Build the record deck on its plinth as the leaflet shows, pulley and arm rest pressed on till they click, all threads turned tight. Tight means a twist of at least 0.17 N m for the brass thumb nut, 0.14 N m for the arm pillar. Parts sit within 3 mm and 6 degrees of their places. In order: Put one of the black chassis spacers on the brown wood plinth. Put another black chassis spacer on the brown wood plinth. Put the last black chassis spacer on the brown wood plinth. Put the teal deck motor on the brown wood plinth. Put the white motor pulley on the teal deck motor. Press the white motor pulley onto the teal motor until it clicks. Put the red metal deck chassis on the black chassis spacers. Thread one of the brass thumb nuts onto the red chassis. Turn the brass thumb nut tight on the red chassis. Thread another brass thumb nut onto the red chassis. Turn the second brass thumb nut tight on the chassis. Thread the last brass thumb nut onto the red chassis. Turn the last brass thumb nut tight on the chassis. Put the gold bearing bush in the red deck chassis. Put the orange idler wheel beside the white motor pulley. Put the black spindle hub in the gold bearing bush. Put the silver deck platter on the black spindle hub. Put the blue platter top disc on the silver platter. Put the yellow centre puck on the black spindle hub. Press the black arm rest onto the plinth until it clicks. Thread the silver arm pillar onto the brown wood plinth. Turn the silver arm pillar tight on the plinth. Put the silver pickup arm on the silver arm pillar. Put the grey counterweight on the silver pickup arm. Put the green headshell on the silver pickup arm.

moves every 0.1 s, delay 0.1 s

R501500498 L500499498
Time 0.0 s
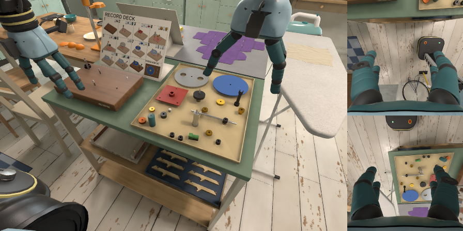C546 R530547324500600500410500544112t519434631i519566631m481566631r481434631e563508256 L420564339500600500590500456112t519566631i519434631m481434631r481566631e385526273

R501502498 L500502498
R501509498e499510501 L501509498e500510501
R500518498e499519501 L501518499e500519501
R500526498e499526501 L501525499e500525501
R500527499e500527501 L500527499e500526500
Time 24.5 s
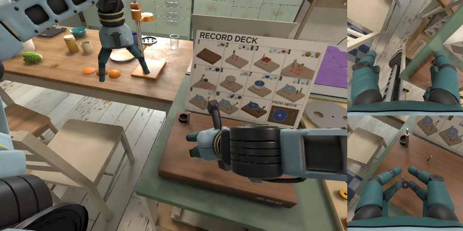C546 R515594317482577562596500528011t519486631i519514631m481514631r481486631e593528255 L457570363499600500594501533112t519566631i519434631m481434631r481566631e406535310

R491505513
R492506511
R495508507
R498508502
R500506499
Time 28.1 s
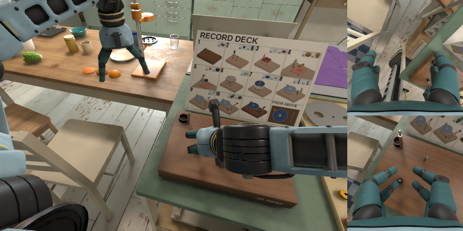C546 R518595318490576564599500514030t519477631i519523631m481523631r481477631e591529258 L457570363500600500594501533112t519566631i519434631m481434631r481566631e406535310

R566491468500543499500e514488480
R569492467500543499500e515488478
R571493466500542499500e517491475
R571493466499541499500
R572494466499540499500
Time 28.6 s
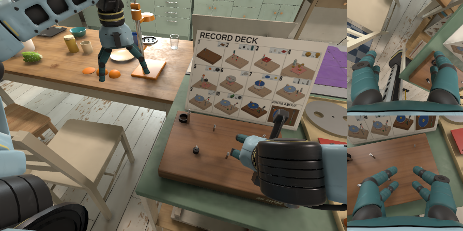C546 R549591305530576558588502453030t519477631i519523631m481523631r481477631e599524247 L457570363500600500594501533112t519566631i519434631m481434631r481566631e406535310

R572495466499540499500
R573496465499541499500
R572499465499542499500e519506468
R572501465499542498500e517508469
R571504465499543498500e516510470
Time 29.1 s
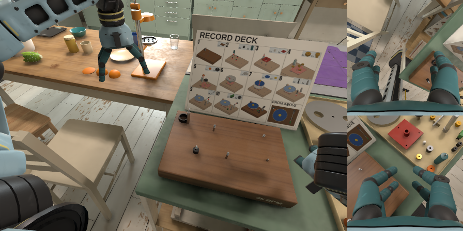C546 R582589290557577529544501410030t519477631i519523631m481523631r481477631e609526232 L457569363500600500594501533112t519566631i519434631m481434631r481566631e406535310

R571508464499545499500e515515472
R570514463499547499500e513518476
R569520462499549499500e511520480
R567525462499552499500e509520485
R565530462499555499500e507520491
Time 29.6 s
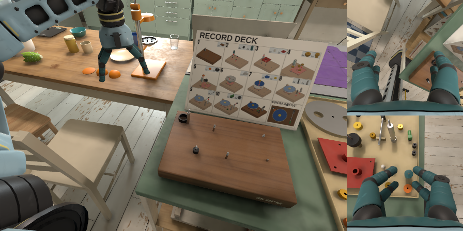C546 R615595274561577483474500404030t519477631i519523631m481523631r481477631e616533219 L457570363499600500594501533112t519566631i519434631m481434631r481566631e405535310

R559531465499557499500e505520499
R551528468499558498500e503518506
R540520475500557498500e501515512
R527510482500553498500e499510515
R515503490500541499500
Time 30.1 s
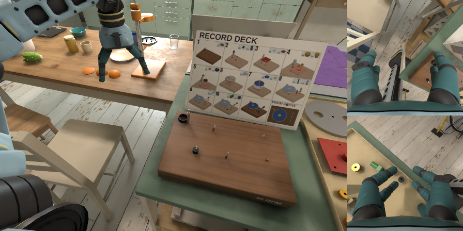C546 R637607259525577441408499460030t519477631i519523631m481523631r481477631e618541218 L457570363499600500594501533112t519566631i519434631m481434631r481566631e405535310

R505501496500525499500
R500502500500512499500
R498501500
hold
hold
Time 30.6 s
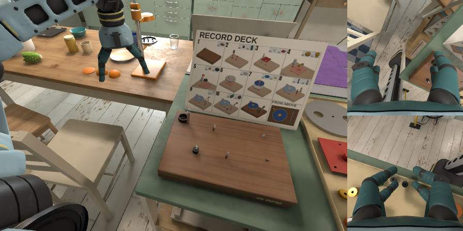C546 R639608258506576436400500491030t519477631i519523631m481523631r481477631e618543222 L457569363499600500594501533112t519566631i519434631m481434631r481566631e405535310

hold
hold
hold
R499500499
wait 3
R500508498t500502500i500496499m500496499r500503499
R501516498t500506498i500490497m500489497r500510497
R501520498t500502500i500496499m500495499r500504499
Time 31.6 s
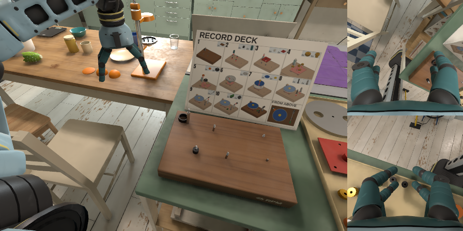C546 R639609258506576436400500491027t519478631i519522631m481521631r481478630e618544222 L457569363499600500594501533112t519566631i519434631m481434631r481566631e405535310

R500518499501500500500t500506498i500491497m500490497r500510497
R499511499t500498502i500504502m500505502r500496502
Rt500498501
R499501499m500507502r500494502
Rm500503500r500497501
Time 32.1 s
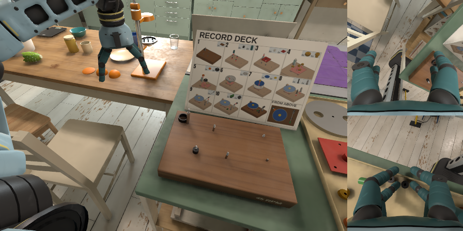C546 R639615258506577436400500491023t519480631i519519631m481519631r481481631e618546223 L457569363499600500594501533112t519566631i519434631m481434631r481566631e405535310

hold
Rt500505500i500495500m500496500r500505500
hold
hold
Rt500503499i500495499m500496499r500505499
Rt500501500i500499500m500499500r500501500
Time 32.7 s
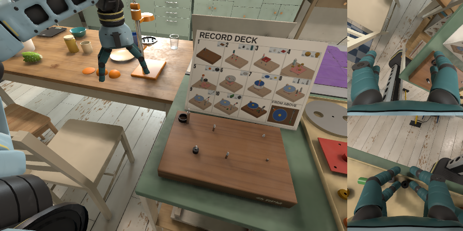C546 R639615258506577436400500491016t519484631i519516631m481517631r481483631e618546223 L457569363499600500594501533112t519566631i519434631m481434631r481566631e405535310

hold
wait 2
Rt500502499i500497499m500497499r500503499
Rt500505498i500492497m500492497r500508497
R500494499i500492497m500492497
R500483499i500494498r500508498
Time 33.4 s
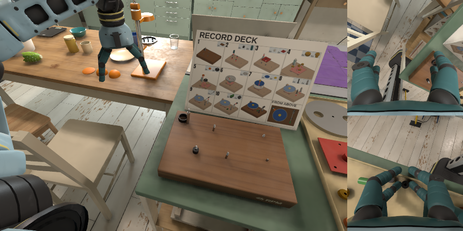C546 R639615258506577436400500491012t519486630i519514631m481516631r481485631e618546223 L457569363499600500594501533112t519566631i519434631m481434631r481566631e405535310

R500474499r500507498
R499469498
R499475498
R499485499
hold
